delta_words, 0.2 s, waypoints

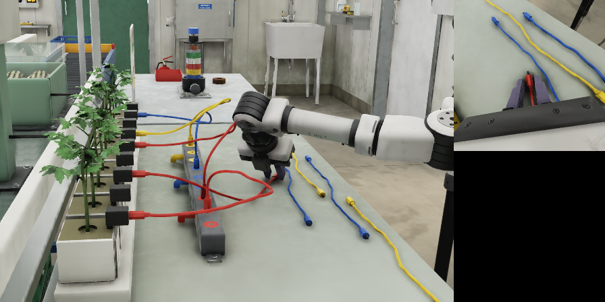R 115 413 1205, 27 76 59, 91 -1 -41, 22. Base. Camera 432, 0 29 96, 100 -2 0

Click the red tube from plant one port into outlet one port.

R down 4 tipaway 0
